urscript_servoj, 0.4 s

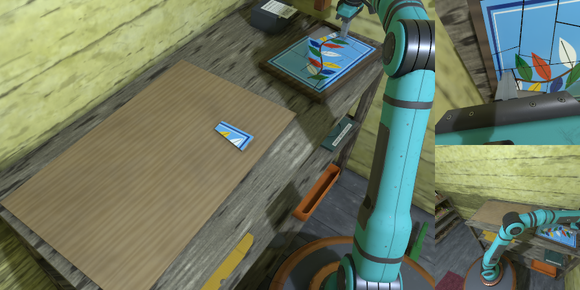R joints 48 24 80 0 75 -54, 617 -618 41, 0 0 -100, -11 99 0, 0. Camera 51 563 856, 47 -46 -76, -70 -72 0
servoj([0.8389, 0.4248, 1.3992, 0.0014, 1.3163, -0.9450])
rq_move(255)

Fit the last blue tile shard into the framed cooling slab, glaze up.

servoj([0.8389, 0.4186, 1.3675, 0.0017, 1.3539, -0.9448])
rq_move(252)
